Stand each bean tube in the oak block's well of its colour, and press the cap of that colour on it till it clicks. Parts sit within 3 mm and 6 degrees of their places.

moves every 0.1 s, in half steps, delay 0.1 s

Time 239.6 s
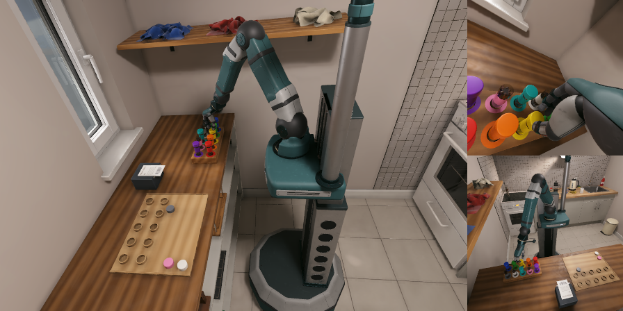C538 R451682541500600500433500575028t515526624i521569625m504569625e508560483

R482478412500482500500
R477494399500480500500
R477506393500478500500
R476512391500476500500
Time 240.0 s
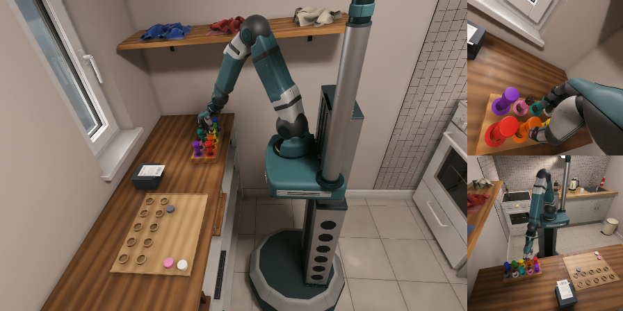C538 R448678522500600500424500565043t515518625i521576625m504576626e512554473

R476514391498476501500
R475514389498474501500
R474514387498474501500
R474516387497472499500
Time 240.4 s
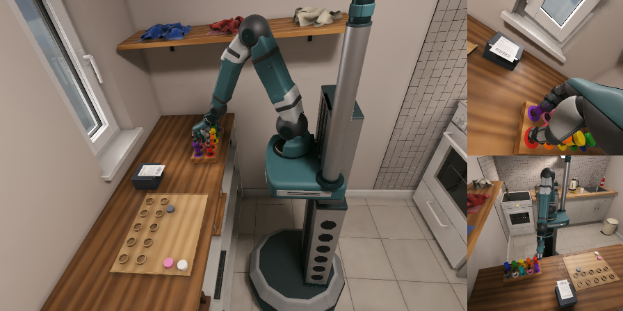C538 R443680499500600500413500549043t515518625i521576625m504576626e510553466

R475516389498472501500
R474516387498470501500
R474514387498470501500
R476514387498470501500
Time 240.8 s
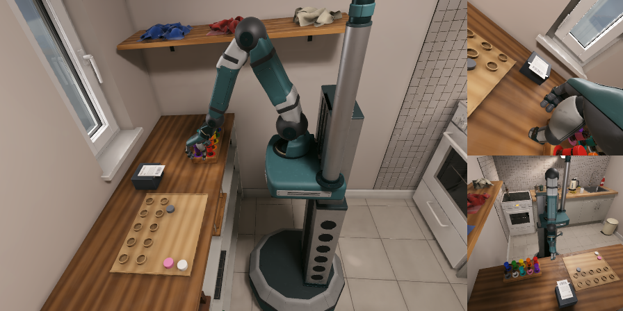C538 R438684476500600500404500530043t515518625i521576625m504576626e507553459

R476514387498470501500
R476514387498470501500
R476516385498470501500
R476514385498472501500
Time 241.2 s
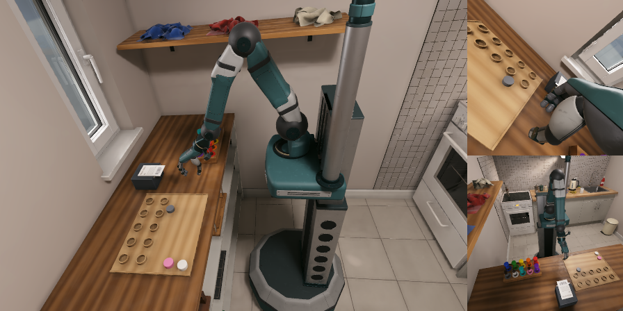C538 R434687453500600500400500508043t515518625i521576625m504576626e502554452

R478514386497472499500
R478514386498472501500
R478514386498474501500
R478514386498474501500
